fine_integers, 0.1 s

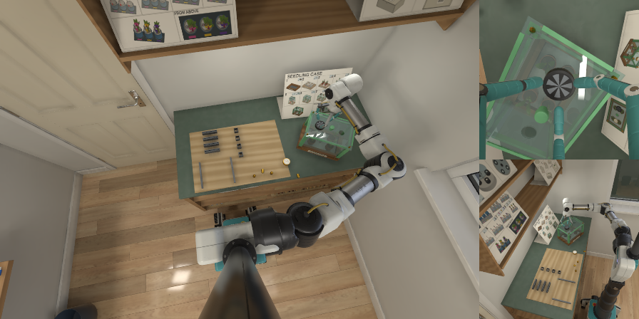R 533 -578 225, 1 -2 -100, 87 -50 2, 49, tips 0 -33 198, 26 15 198, -25 14 198. Base. Camera 31 -22 1160, 36 -5 -93, -17 -99 -1
53257,-57766,22518,26989,15624,-1,4863,0,-3316,19845,2607,1521,19798,-2516,1403,19805,0,0,0

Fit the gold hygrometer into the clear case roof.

52399,-56520,24650,26996,15628,-26,6635,0,-3984,19944,3449,2028,19952,-3491,1956,19904,5,-13,0
